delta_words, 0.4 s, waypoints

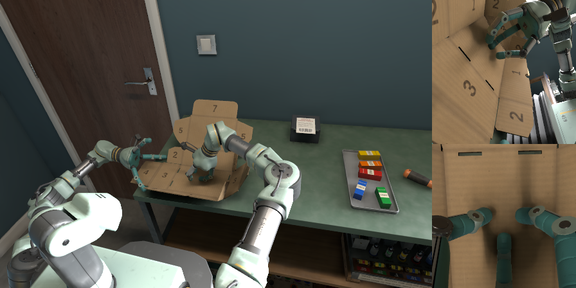R -141 736 767, -43 89 14, 69 22 69, 30, tips 0 -24 146, 20 12 147, -18 11 146. L -294 695 810, 96 10 -27, 10 -99 -3, 142, tips 0 109 127, 95 -55 129, -96 -55 128. Base. Camera 1580, -5 61 79, 100 9 0

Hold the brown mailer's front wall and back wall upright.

R right 2 down 10 near 1 tipaway 0 open 25t500500500i500500500m468518505 L right 52 down 2 near 14 tipaway 0t500501499i500500500m500500501 B500500500
